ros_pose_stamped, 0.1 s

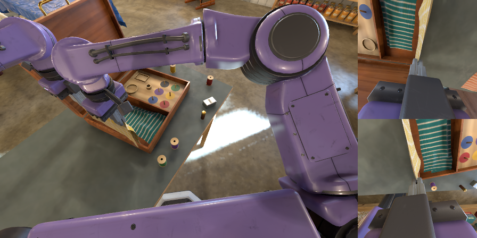R 382 144 198, 0 0 -100, 83 -56 0, 2. L 466 268 198, 0 -1 -100, -83 56 0, 2. Base. Camera 119 -8 583, 53 -7 -84, -12 -99 0
right_pose: {position: {x: 0.3815, y: 0.1439, z: 0.1976}, orientation: {x: 0.884, y: 0.468, z: 0.001, w: 0.001}}
right_gripper: {position: 0.0023}
left_pose: {position: {x: 0.4657, y: 0.2682, z: 0.1981}, orientation: {x: 0.466, y: -0.885, z: 0.002, w: 0.003}}
left_gripper: {position: 0.0023}
base: {forward: 0.0000, left: 0.0000, turn_left: 0.000}

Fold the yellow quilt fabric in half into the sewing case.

right_pose: {position: {x: 0.3813, y: 0.1440, z: 0.1976}, orientation: {x: 0.884, y: 0.468, z: 0.000, w: 0.001}}
right_gripper: {position: 0.0031}
left_pose: {position: {x: 0.4658, y: 0.2688, z: 0.1980}, orientation: {x: 0.466, y: -0.885, z: 0.001, w: 0.002}}
left_gripper: {position: 0.0031}
